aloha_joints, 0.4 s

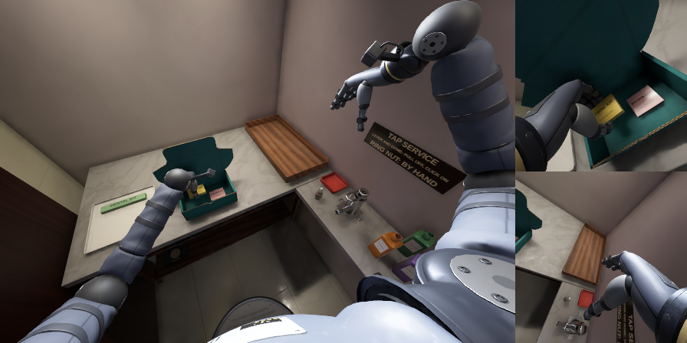R joints 58 67 -18 114 72 -102 30, 480 -378 1243, 0 0 -100, 100 0 0, 96, tips 15 -12 123, 21 106 124, 4 106 125, -13 107 122, -28 104 102. L joints 34 15 -38 85 8 -76 42, 621 118 887, 0 0 -100, -100 -9 0, 44, tips 16 -18 124, 21 -77 125, 4 -76 125, -13 -74 122, -28 -73 109. Torso joints 779. Base. Camera 126 -22 1490, 65 -18 -74, -27 -96 0
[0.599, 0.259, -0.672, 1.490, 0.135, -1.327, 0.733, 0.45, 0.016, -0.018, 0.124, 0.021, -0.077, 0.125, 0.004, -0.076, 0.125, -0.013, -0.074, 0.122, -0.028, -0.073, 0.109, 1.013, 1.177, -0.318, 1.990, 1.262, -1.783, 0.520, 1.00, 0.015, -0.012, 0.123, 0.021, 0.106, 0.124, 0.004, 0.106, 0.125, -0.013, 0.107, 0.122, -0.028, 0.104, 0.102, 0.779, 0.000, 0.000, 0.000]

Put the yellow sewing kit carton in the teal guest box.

[0.548, 0.239, -0.690, 1.365, 0.090, -1.169, 0.744, 0.30, 0.016, -0.022, 0.124, 0.021, -0.073, 0.125, 0.004, -0.074, 0.125, -0.013, -0.074, 0.122, -0.028, -0.073, 0.109, 1.014, 1.177, -0.319, 1.991, 1.261, -1.784, 0.521, 1.00, 0.015, -0.012, 0.123, 0.021, 0.106, 0.124, 0.004, 0.106, 0.125, -0.013, 0.107, 0.122, -0.028, 0.104, 0.102, 0.780, 0.000, 0.000, 0.000]
